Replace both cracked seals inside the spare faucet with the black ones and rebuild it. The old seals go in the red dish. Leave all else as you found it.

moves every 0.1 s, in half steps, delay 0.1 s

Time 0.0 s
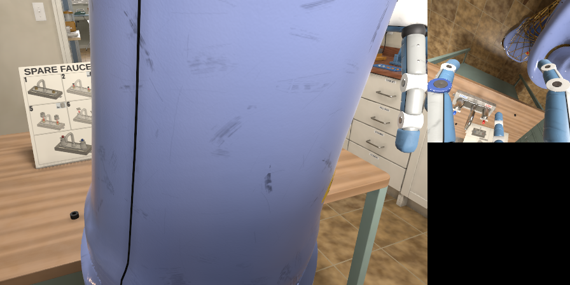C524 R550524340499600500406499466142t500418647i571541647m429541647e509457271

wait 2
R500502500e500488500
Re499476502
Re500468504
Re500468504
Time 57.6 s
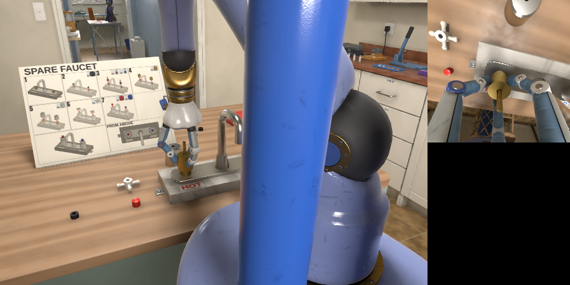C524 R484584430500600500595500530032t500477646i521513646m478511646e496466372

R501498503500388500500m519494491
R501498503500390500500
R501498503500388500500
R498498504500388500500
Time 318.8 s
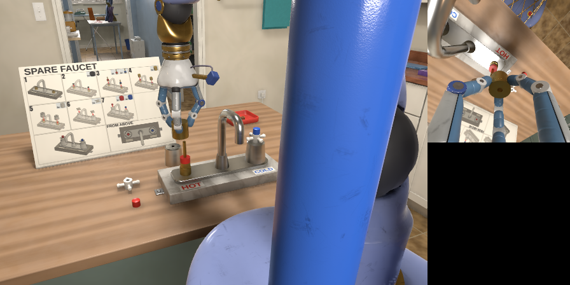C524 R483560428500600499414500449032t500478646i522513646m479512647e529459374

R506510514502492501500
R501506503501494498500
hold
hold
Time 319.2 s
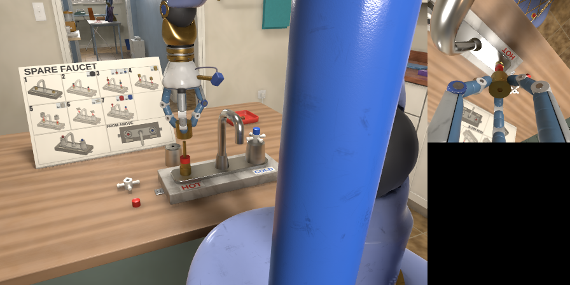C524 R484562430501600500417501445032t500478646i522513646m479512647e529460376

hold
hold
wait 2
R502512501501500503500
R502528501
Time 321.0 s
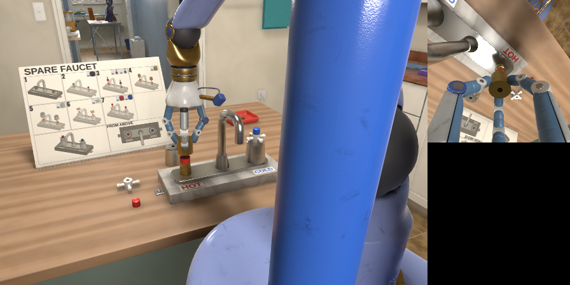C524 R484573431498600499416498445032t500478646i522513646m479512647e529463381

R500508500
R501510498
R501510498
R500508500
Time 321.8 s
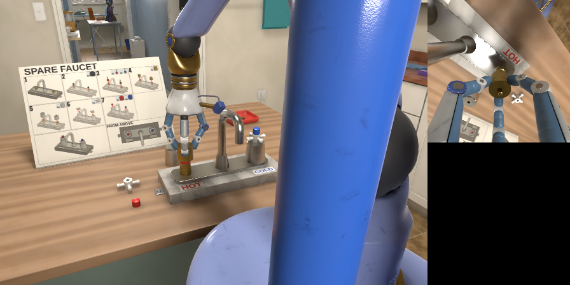C524 R484577431497600500416498445032t500478646i522513646m479512647e528465383

R500508500
R501508498
R501508498
R500508500i482492492
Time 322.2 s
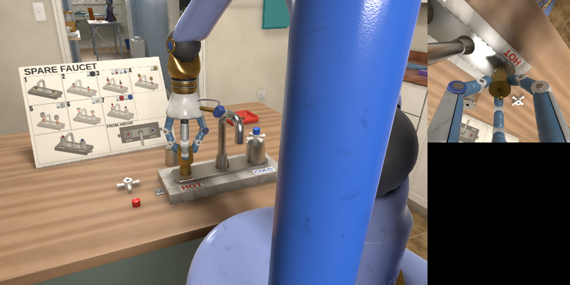C524 R484580430498600499416498445032t500478646i522513646m479512647e528466384

R500510500
R500510500
R500508500
R500508500
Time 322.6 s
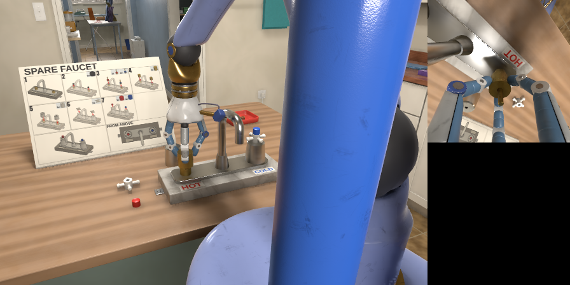C524 R484582431498600499416498445032t500478646i522513646m479512647e527467385

R500510500
R500508500
R500498500
R502498501
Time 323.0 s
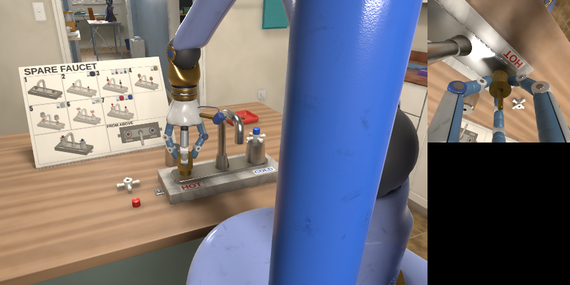C524 R484583430497600499417498445032t500478646i522514646m479512647e527467385

hold
hold
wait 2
R502500501500508500500i483490492m518491492
R502500501500546500500
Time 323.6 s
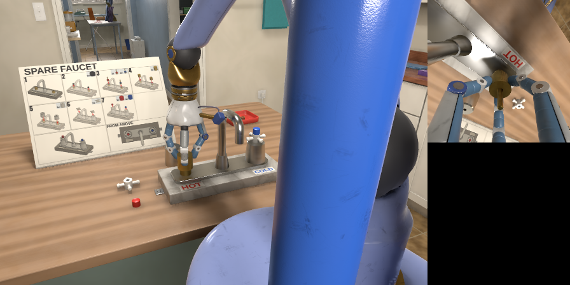C524 R484583430497600499415497447032t500478646i522514646m479512647e527467385

R502498501500584500500
R502498501500604500500
R502500501500608500500
R501498503500608500500
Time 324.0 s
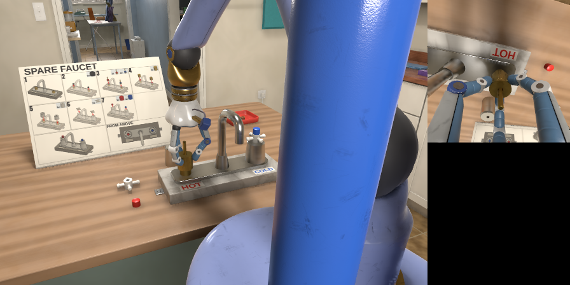C524 R484584430498600501401498513032t500478646i523513646m481513647e522466382

R499498502500608500500m515489492
R499500502502610501500
R499498502502610501500i480494492m514489493
R501498503500608500500
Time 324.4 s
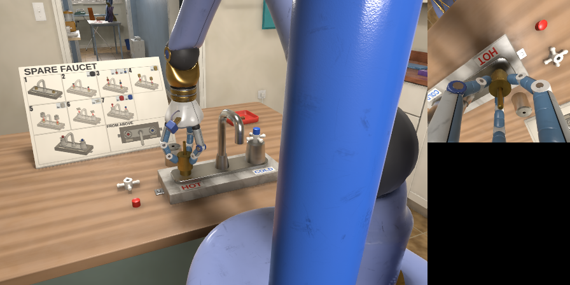C524 R484583430499600502441498580032t500477646i524512646m481512646e515465378

R500500504500608500500
R500498504502608501500
R500498504502608501500
R500500504502608501500
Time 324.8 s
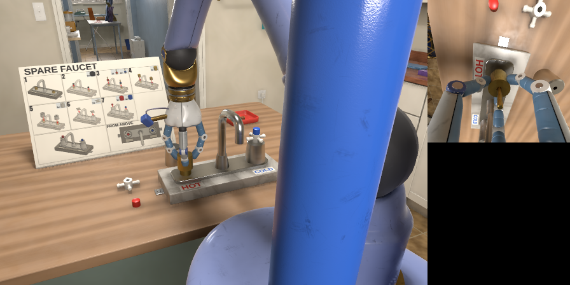C524 R484583430501600502516498599032t500476647i523511646m480511647e508466374

R502498505502608501500
R502498505502608501500
R503500504500608500500
R503500504500610500500
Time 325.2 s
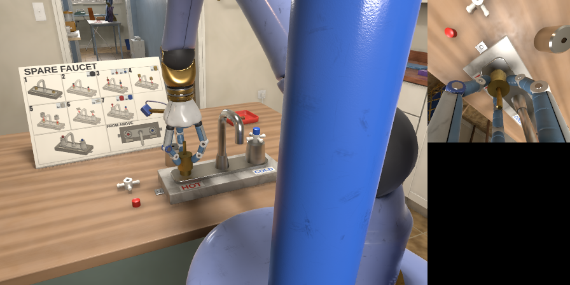C524 R484583430502600500582498558032t500475647i521512646m479510647e502467372

R503498504500610500500
R503498504502608501500i484494492m516493492
R503500504503608499500
R504498505501608498500t500515494i485493493m517494492
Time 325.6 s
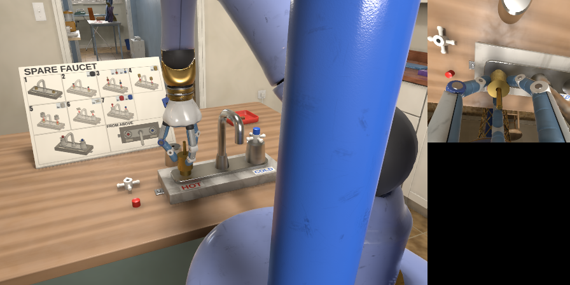C524 R484584430502600499598498481032t500476647i520512646m478510647e496470369

R504498505500602500500
R505498503500564500500
R504498502500524500500i486492493m519493491
hold
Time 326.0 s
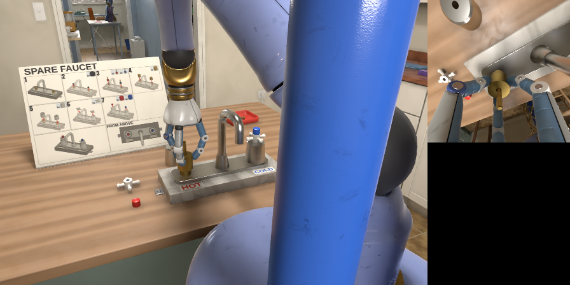C524 R484584430501600497578498438032t500477646i520513646m478511647e492472368

hold
R500498500500500500500
hold
R502498501i486490493
hold
R500498500
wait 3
Rt500512495m517492493
R504500502500496500500t500506498i493495497m508496497
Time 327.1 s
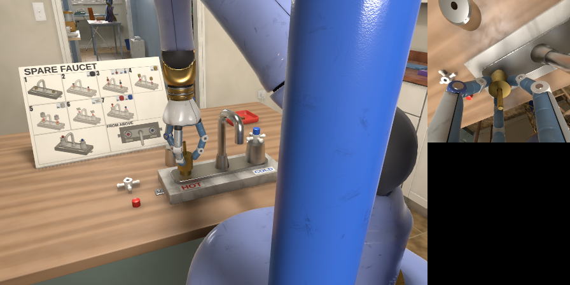C524 R483584430501600497578498437032t500477646i521513646m479512647e492472368

R505500503501492498500t500499500i500500501m500500501
R505498503501490498500i501501500m499501500
R504500502500482500500t500499500i502501500
R504500500500448500500t500499500i503501500m500502499
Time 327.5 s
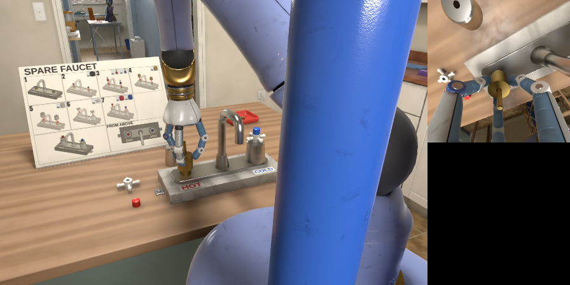C524 R484583430502600498582497442036t500475647i522514647m476512648e493472368

R503500499501412498500t500497500i504502500m499502499
R501500498500394500500t500495499m498503499
R500500500500390500500t500495499i502501500
R500498500500390500500t500497500
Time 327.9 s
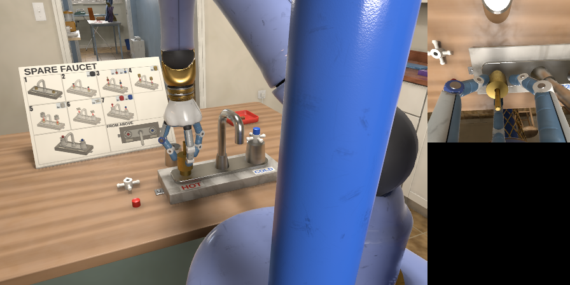C524 R484584430502600499600498503043t500471647i525516646m474514647e498469370

R500498500500390500500i501500500
R500500500500392500500t500501500
R500500500500392500500
R500498500500390500500m501500500
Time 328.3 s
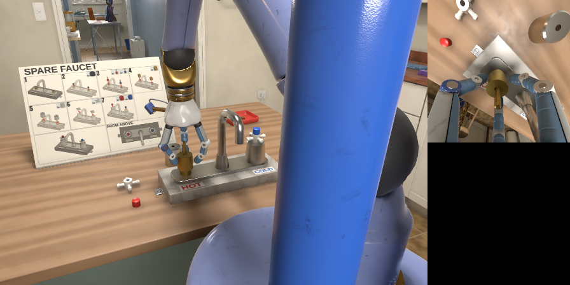C524 R484584431502600501567498574046t500469647i526516646m473516647e505467373

R500498500501390498500
R500500500501392498500
R500500500500392500500
R502500501498390499500
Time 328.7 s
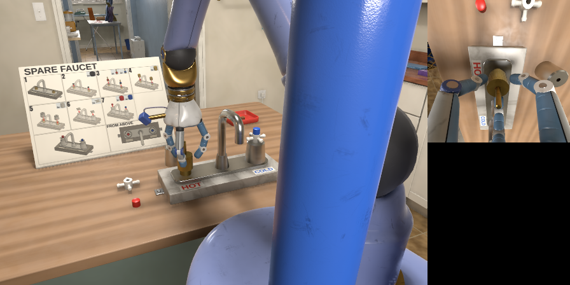C524 R484584430501600503492497600045t500469646i526516646m474516647e511465376

R502500501498390499500
R500500500500390500500
R501500498500390500500
R503498499500392500500
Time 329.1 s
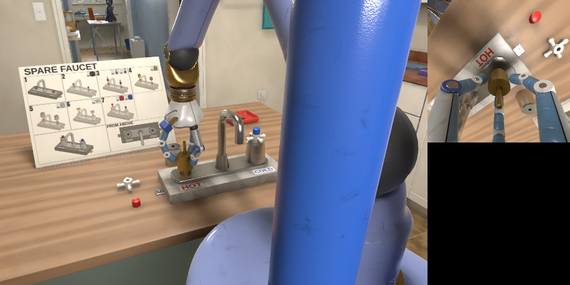C524 R484584431498600502422497562045t500469646i526516646m474516647e518465380

R500500500500392500500
R500500500501390498500
R500500500501390498500
R501498503500390500500
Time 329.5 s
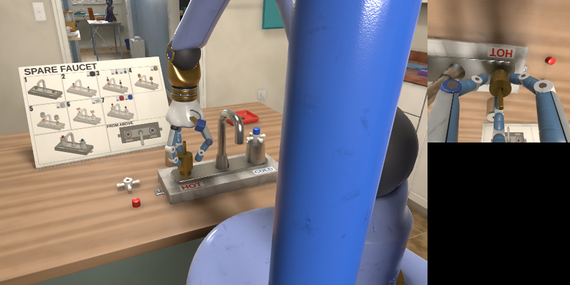C524 R484584430498600501401498485045t500469646i526516646m474516647e525466384

R501500503498398499500
R500500500500436500500
R500500500500478500500
R501500498
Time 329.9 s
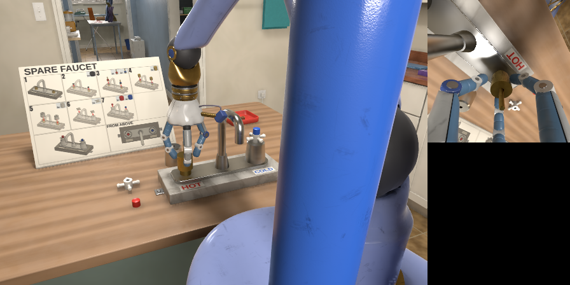C524 R484583431497600499426497433045t500469646i526516646m474516647e529468387

R501500498500500500500
hold
Rt500502500i498498500m502498500
R500500500501504498500t500504500i496497500m504497500
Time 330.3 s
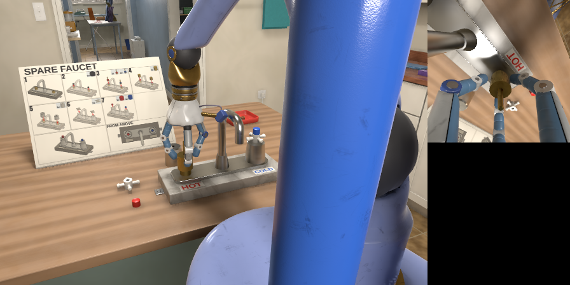C524 R484583430497600499426497432045t500469646i526516646m474516647e529468387

R498500499502504496500t500504500m504497500
R497500496502504496500t500504500i496498500m504497500
R497500496502506496500t500504500i500501500m500500499
Rt500504500i501501500m500501500
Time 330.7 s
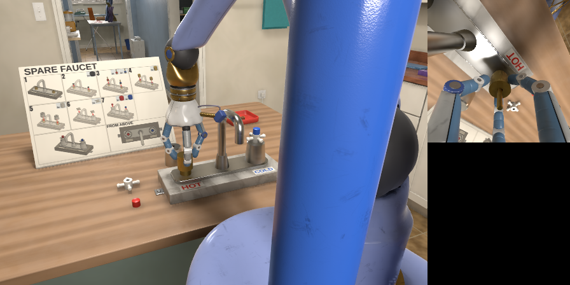C524 R484584430499600500424500435036t500474646i523513647m477513647e527468386

R500498500500512500500t500504500i501501500
R500498500500548500500t500502499i495497499m505498499
R499500497500586500500t500505498i490494497m509494497
R499500497499606502500t500505497m509494496
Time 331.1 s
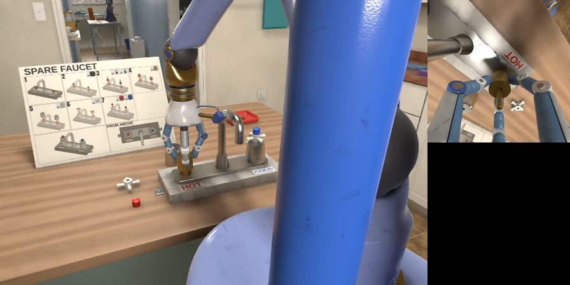C524 R484584430500600500410501456035t500476647i523513647m477514647e524467384

R500500500499610502500t500507497i490496496m509493496
R502498501500610500500t500509496i489496495m511493495
R500498500500610500500t500510497i487495495m512491495
R500498500499610502500t500511496i486494494m513490494
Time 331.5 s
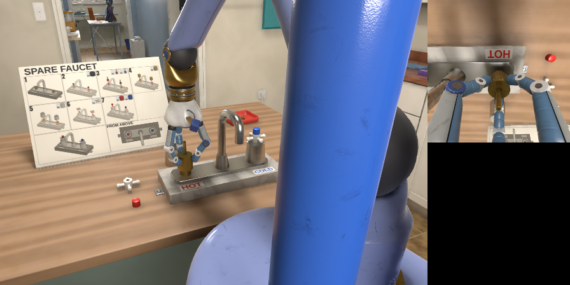C524 R484584430500600500406500534033t500477646i522511646m479513646e518466381

R500498500499608502500t500512495i484493493m514489493
R500498500500608500500
R500498500500610500500
R502498501500610500500m514489493
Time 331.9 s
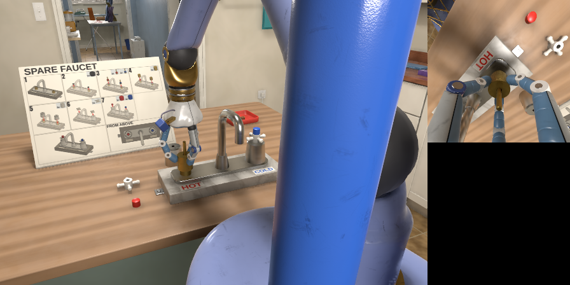C524 R484584430500600500460500592032t500477646i522511646m479513646e513466378

R502498501500608500500
R502498501500608500500
R502498501502610501500
R502498501502610501500m513488493
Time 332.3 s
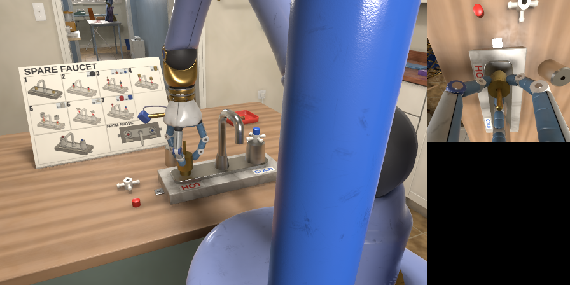C524 R484584430500600499529501596032t500477646i522511646m480513646e509466375

R503498499500610500500
R503498499500610500500
R501498498500610500500
R501498498500608500500
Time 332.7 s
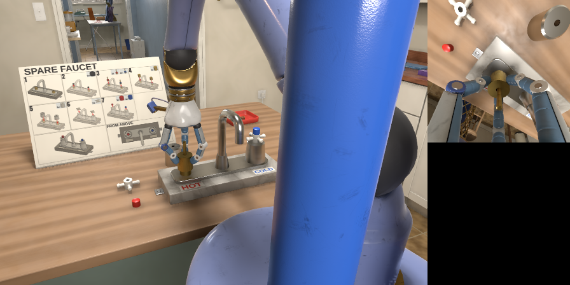C524 R484584430500600500594500534032t500476646i521511646m479512646e501468371

R501498498500608500500
R501498498500610500500
R501498498500602500500
R501498498500564500500
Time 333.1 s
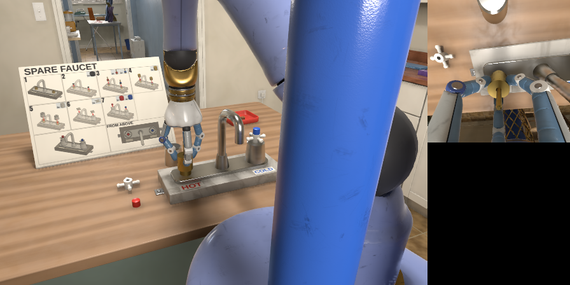C524 R484584430500600500590500456032t500476646i521511646m479512646e495470368

hold
hold
R501498498501500498500
hold
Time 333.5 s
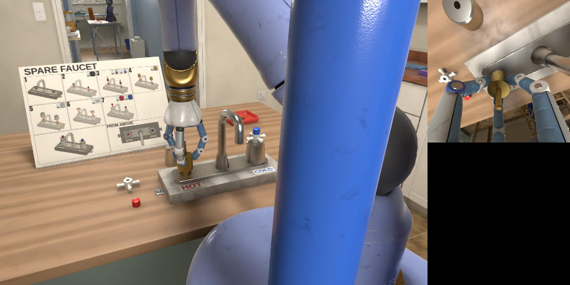C524 R484584430500600500580500440032t500476646i521511646m479511646e494470367

R501496498500500500500i485493493m513488493
Rt500509496i489495495m510491495
R501498498500496500500t500503499i496498499m503497499
R501498498500492500500t500499500i501500500m500501500
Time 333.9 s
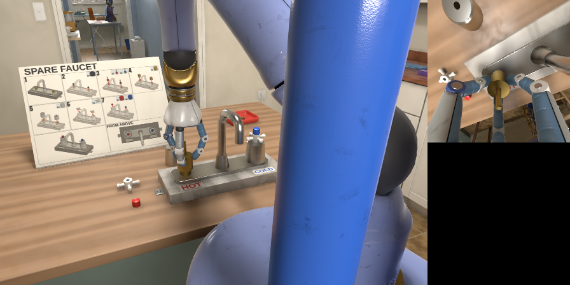C524 R484584430500600500580500440032t500476646i521511646m479511646e494470367

R500498500500490500500t500499500i501501500m499501500
R500498500500484500500t500499500i502501500m499501500
R500498500500450500500t500498500i502501500m498502500
R501500498500412500500t500497500i503502500m497502500
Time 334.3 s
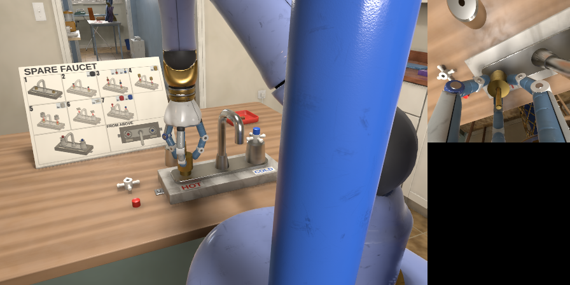C524 R484584430500600500587500450037t500473647i524512647m477512647e496469368

R502500501500394500500
R500498500500392500500
R500498500500392500500t500499500i501501500m499501500
R500500500500390500500t500499500
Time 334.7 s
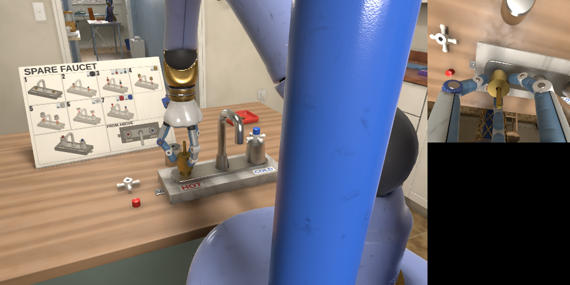C524 R484584430500600500597500525043t500471647i526514647m474514647e502467371

R502500501500390500500i500501500
R500500500500392500500m500501500
R500498500500392500500i500501500
R500498500500392500500
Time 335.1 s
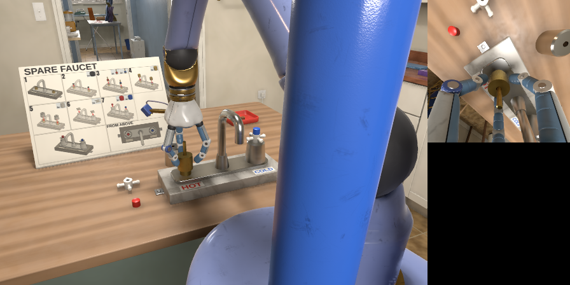C524 R484584430500600500549500587044t500470647i526515647m474515647e508466375

R502500501500392500500
R500500500500392500500
R500500500500392500500
R500498500501392498500
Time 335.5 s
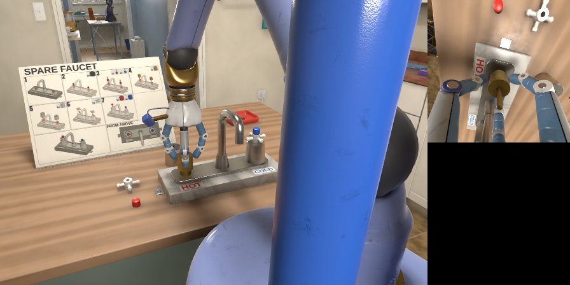C524 R484584430500600500471500596044t500470647i526515647m474515647e514466378

R500500500501390498500
R500500500498390499500
R502500501498392499500
R502500501500392500500
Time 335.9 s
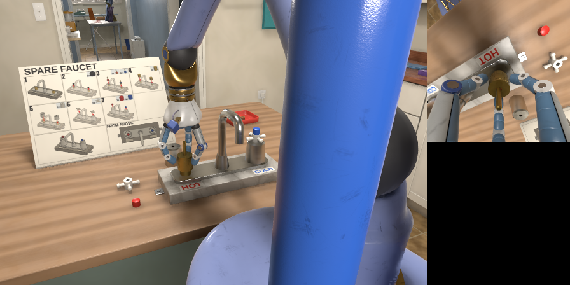C524 R484584430500600500410500544044t500470647i526515647m474515647e520466382

R500500500500392500500
R500500500501392498500
R500500500501392498500
R500500500500398500500
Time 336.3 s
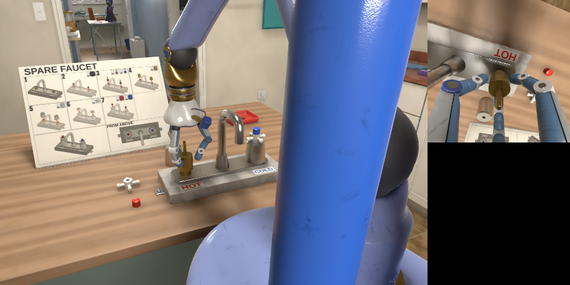C524 R484584430501600500406501466044t500470647i526515647m474515647e525467385

R500498500500436500500
R500498500500476500500
hold
hold
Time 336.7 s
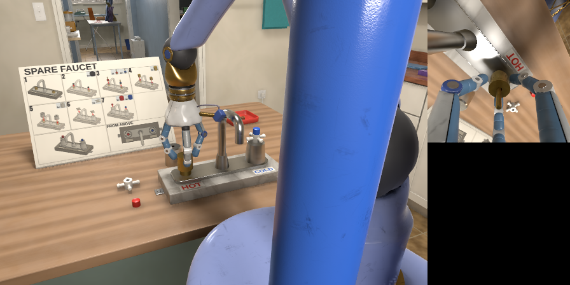C524 R484583430500600500426500432044t500470647i526515647m474515647e527468386

R500500500500504500500t500503500i497498500m502498500
R501500498500506500500t500505500i496497500m504497500
Rt500505500i496497500m504497500
R498500499499504502500t500505500i495497500m505498500
